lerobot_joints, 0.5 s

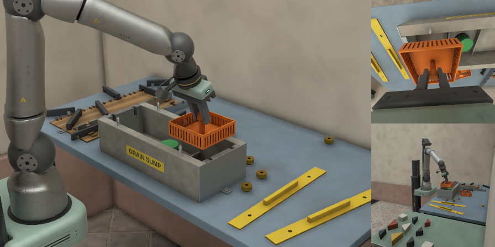R joints 42 0 5 117 17 47 -47, 420 -224 184, 36 0 -93, 0 100 0, 23. Torso joints 397. Base. Camera -529 -1147 777, 63 65 -42, 71 -70 -2
{"j1.pos": 42.1, "j2.pos": 0.0, "j3.pos": 5.3, "j4.pos": 116.9, "j5.pos": 17.0, "j6.pos": 47.4, "j7.pos": -46.8, "grip.pos": 21, "t1.pos": 397.1, "forward.pos": 0.0, "left.pos": 0.0, "turn_left.pos": 0.0}

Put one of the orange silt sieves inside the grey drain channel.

{"j1.pos": 41.9, "j2.pos": 0.9, "j3.pos": 5.1, "j4.pos": 119.0, "j5.pos": 17.6, "j6.pos": 44.6, "j7.pos": -47.9, "grip.pos": 12, "t1.pos": 397.2, "forward.pos": 0.0, "left.pos": 0.0, "turn_left.pos": 0.0}
